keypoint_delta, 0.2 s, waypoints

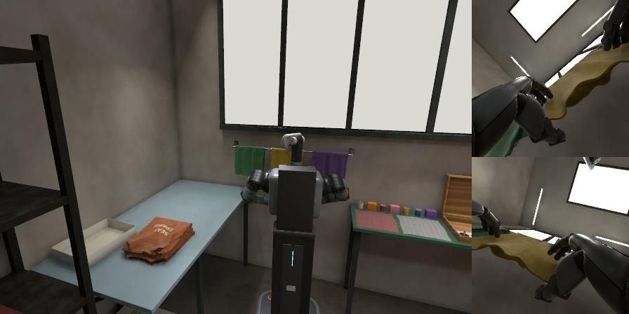R 488 694 1975, -17 -46 87, -18 -85 -49, 71, tips 17 3 124, 28 91 125, 6 90 125, -17 91 121. L 310 689 2039, 24 -53 81, 17 84 51, 70, tips 17 -3 124, 27 -89 124, 6 -90 125, -17 -92 121. Base. Camera 1680, 0 26 97, 100 1 0

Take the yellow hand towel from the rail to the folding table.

R500500500499497497501504502t500505500i500498499m500498500r500495500 L500500500498491495502509505t500494501i500503501m500502500r501505500
